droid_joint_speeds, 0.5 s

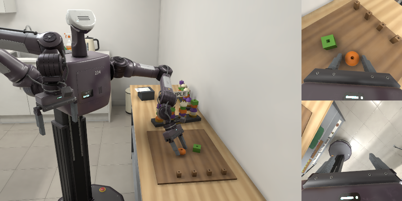R joints 9 137 19 129 -74 53 141, 332 -294 318, 0 0 -100, 0 -100 0, 110. L joints 67 62 -86 115 -51 -41 -54, 529 230 29, 57 0 -82, 0 -100 0, 62. Torso joints 729. Base. Camera 994 -640 702, -57 73 -38, 78 62 3

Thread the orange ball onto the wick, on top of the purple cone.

[0.00, 0.00, 0.00, 0.00, 0.00, 0.00, 0.00, 0.00, -0.01, -0.01, -0.01, -0.01, 0.02, 0.00, -0.01, 0.80, 0.000, 0.000, 0.000, 0.000]
